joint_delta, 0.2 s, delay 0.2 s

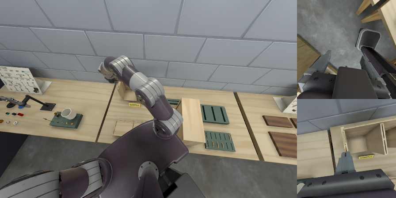R joints -13 46 25 59 -24 40 -111, 614 -124 1072, 26 -22 -94, -63 -78 0, 2. L joints 81 8 36 118 0 18 -81, 105 464 1079, 0 0 -100, 1 -100 0, 94. Torso joints 879. Base. Head -34 60. Camera -3 -35 1738, 41 -28 -87, -57 -82 0

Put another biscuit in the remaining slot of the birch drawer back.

R493558497462489481519498 L501500500500500500499500 B500500500
